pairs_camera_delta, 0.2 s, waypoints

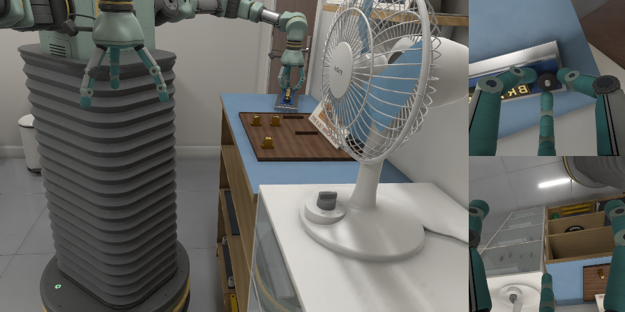R -219 -124 718, -6 91 41, 55 -31 77, 142, tips 0 -82 147, 71 41 147, -71 41 147. L 223 -280 1489, -5 91 41, -9 -41 91, 31, tips 0 23 146, 20 -12 146, -20 -12 146. Base. Camera 391, 5 -91 -41

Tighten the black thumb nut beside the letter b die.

R: position x=+0 y=+0 z=+0 rotation rx=+0.1 ry=+0.0 rz=+0.0 | L: position x=+0 y=+2 z=+1 rotation rx=+0.0 ry=+0.1 rz=+0.0 grip=+1 thumb thumb_x=+0 thumb_y=+0 thumb_z=+0 index index_x=+0 index_y=+0 index_z=+0 middle middle_x=+0 middle_y=+0 middle_z=+0 | base forward=+0 left=+0 turn_left=+0.0
